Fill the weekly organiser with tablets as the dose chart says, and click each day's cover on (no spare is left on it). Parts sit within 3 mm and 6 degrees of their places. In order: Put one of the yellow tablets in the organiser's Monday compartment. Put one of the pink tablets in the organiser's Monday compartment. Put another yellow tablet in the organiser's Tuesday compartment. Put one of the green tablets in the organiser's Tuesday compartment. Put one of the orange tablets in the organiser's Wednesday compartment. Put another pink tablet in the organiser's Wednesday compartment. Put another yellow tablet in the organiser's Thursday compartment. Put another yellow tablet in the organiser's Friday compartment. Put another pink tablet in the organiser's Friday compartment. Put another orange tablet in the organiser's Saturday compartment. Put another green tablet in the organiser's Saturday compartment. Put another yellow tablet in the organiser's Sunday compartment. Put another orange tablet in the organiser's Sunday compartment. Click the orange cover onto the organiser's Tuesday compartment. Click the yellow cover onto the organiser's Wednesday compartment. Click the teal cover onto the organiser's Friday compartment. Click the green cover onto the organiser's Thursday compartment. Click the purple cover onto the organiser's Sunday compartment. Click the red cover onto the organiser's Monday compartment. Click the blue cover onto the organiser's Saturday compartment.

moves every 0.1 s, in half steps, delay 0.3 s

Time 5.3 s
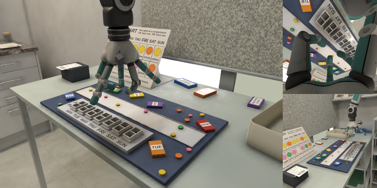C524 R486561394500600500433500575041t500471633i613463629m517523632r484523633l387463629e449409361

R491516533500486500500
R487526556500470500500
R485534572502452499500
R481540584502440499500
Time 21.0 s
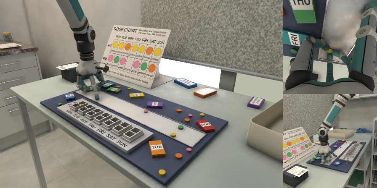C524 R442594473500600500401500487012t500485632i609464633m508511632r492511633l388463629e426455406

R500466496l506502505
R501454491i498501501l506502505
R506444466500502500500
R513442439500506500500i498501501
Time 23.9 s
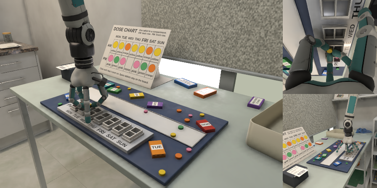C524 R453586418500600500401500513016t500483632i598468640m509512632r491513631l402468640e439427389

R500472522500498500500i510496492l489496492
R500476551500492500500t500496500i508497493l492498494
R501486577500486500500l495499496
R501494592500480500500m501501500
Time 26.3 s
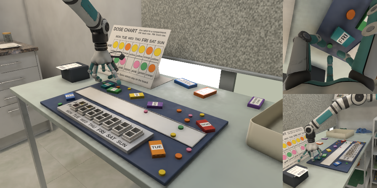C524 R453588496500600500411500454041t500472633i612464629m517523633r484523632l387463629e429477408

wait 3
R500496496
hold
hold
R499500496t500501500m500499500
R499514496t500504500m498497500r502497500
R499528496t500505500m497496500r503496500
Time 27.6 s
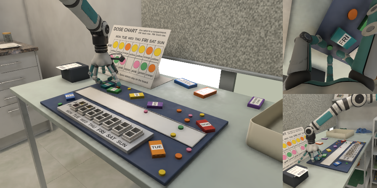C524 R453593496500600500411500454034t500476633i612464629m515520633r485521633l387463629e429483408

Rt500504500m497496500r503496500
Rt500504500m497496500r502496500
Rt500504501m497497501r502496501
Rt500504501m498497501r502497501
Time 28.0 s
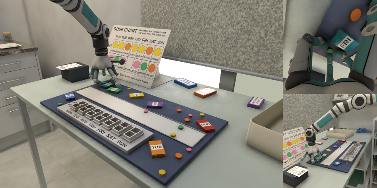C524 R453594496500600500411500454023t500481632i612464629m511515632r488516632l387463629e429484408

Rt500504501m498497501r503497501
Rt500501499m500499499r501500499
Rt500502498i498501502m499498498r501498498l503501503
Rt500502497i496501504l506502505
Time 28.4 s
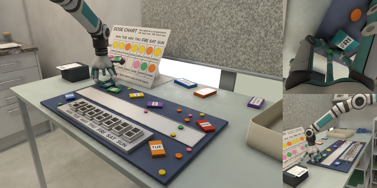C524 R453594496500600501411501454014t500485633i612464629m509512633r491512633l387463629e429484408

Ri494502505l506502505
R500492496t500502499i494502505r501499499l506502505
R500482496i494502505l506502505
R499464496i494502505l506502505
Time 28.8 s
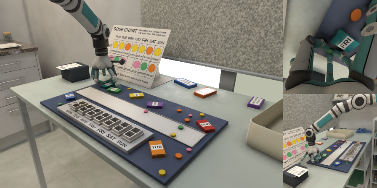C524 R453594496500600500411501454013t500486632i610464631m508512632r491512632l391465632e429484408

R498452490i494502504l506502504
R498448473500502500500
R499448451498504501500i496501502
R497456435498508501500i497501502l502501501
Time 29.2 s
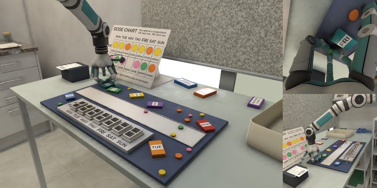C524 R453589496500600501411501454013t500485632i603467637m508512632r491512632l398467638e429475408

R496476416500514500500
R494492400500518500500
R495498391498522501500
R494498387498524501500
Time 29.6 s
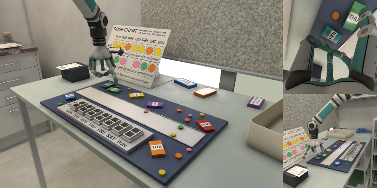C524 R453580485500600500409500458013t500486632i598468640m508512632r491512632l402468640e430453405

R495498386498524501500
R495498386498524501500
R494498387500522500500
R493498385500522500500
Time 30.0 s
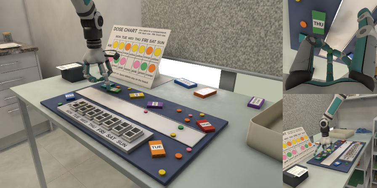C524 R452580461500600500403500474013t500486632i597468641m508512632r491512632l402468640e431437398

R493498385498524501500
R496500388498522501500
R496508394498518501500
R495516408500512500500
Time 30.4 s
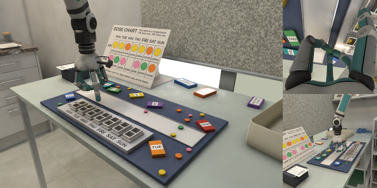C524 R450580436500600501400500492013t500486632i597468641m509512632r491512632l402468640e433426390

R497524441
R498528473
R499518492498500501500
hold
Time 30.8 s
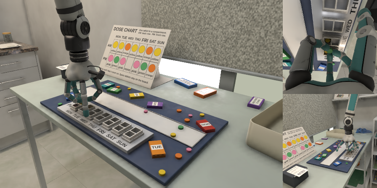C524 R449582415500600501400500504013t500486632i597468641m509512632r491512632l402468640e437423387

hold
hold
R500498496
hold
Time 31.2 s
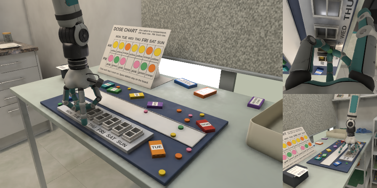C524 R449586414500600500400500504013t500486632i597468641m509512632r491512632l402468640e437425388

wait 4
R499500498
hold
hold
hold
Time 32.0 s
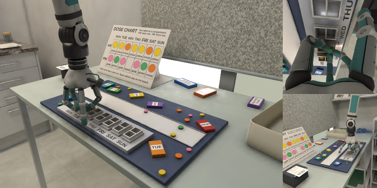C524 R449586414500600500400500504013t500486632i597468641m509512632r491512632l402468640e437425388

Rt500501499m499499499r500499499
Rt500499500m500501500r500501500
R499500498
Rt500499500m501501500r500501500
Rt500499500m501501500r499501500
Rt500498500m502501500r498502500
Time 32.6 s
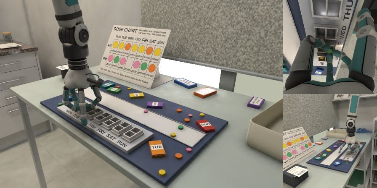C524 R449586414500600500400500504015t500485633i597468641m509512632r491513632l402468640e437425388

Rt500495500i502499499m503504500r497504500l498499499
Rt500492500i508497494m505507500r495507500l492497494
Rt500490500i511496492m506509500r494509500l489496492
Rt500492500i511496492r495506501l490497492
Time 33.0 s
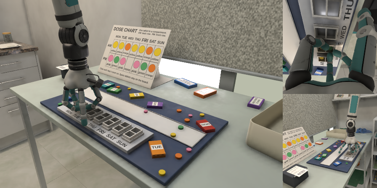C524 R449586414500600500400500504018t500483633i597468641m510513632r490514632l402468640e437426388

Ri508498494l493498494
Ri505499496l495499496
Rl497499497
hold
